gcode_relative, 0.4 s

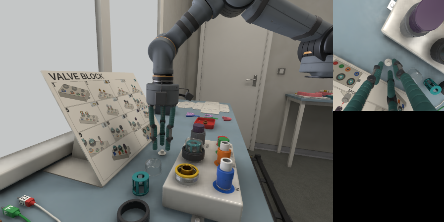R 649 56 39, -1 0 -100, -96 28 1, 32. Camera 496 542 269, 27 -94 -22, -96 -28 3

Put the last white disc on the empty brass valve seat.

G91 G1 X-2.0 Y-0.2 Z-7.1
